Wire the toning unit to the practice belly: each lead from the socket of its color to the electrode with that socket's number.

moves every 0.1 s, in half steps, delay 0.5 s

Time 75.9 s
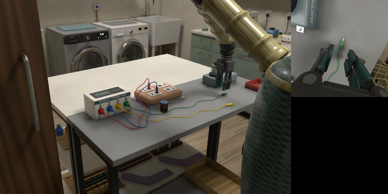C523 R607638610500600500555500416039e552510529

R499508498e502502503
hold
hold
R500500500502500499470
hold
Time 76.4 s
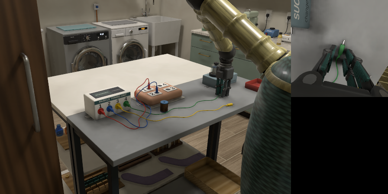C523 R607648610500600500555500416030e552515534

hold
hold
R499494498498500501500
R490472490497500504500
R478446481495502507500
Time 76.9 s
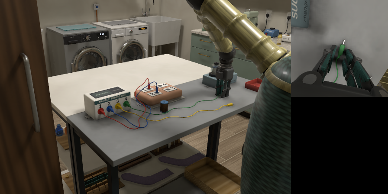C523 R607648610500600500555500416011e552515534

R459424464490504515500
R445418451485504522500e517442449
R436420447484504525500e519442448
R432424444484506525500e523444448
R427426444482506526500e526444449
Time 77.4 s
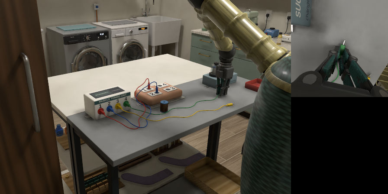C523 R605643608497600498554500416011e553511530

R427426444482506526500e529448449
R425428444484504525500e531450448
R423432445485504527500e531454448
R421432446485506527500e530458451
R418432448483506528500e531460453
